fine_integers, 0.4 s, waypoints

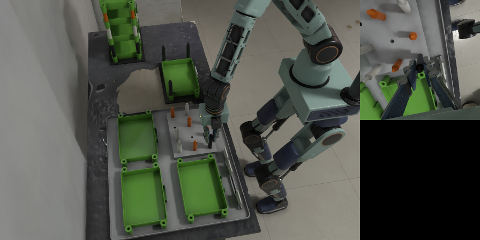R 434 125 92, 0 -1 -100, -100 -1 0, 16. Base. Camera 653 800 1128, -9 -60 -80, -99 16 -1
43396,12528,9166,22230,-22100,97,1569,0,0,0

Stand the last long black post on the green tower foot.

43325,11334,16092,22230,-22105,103,0,0,0,0
